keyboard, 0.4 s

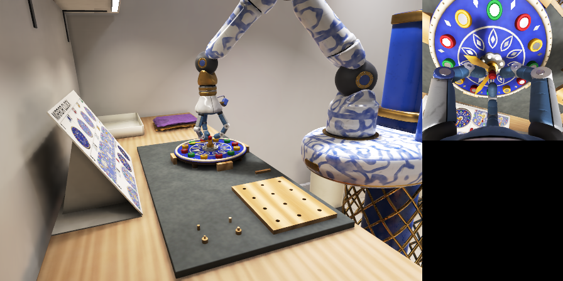R -15 275 918, 0 100 -4, 34 -4 -94, 28, tips 0 -22 132, 19 11 133, -19 11 133. Base. Camera 1176, -1 29 96, 100 4 0

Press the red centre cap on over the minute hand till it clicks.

> f1 i1 x15 thumb 0 6 0 index -5 -3 0 middle 5 -3 0
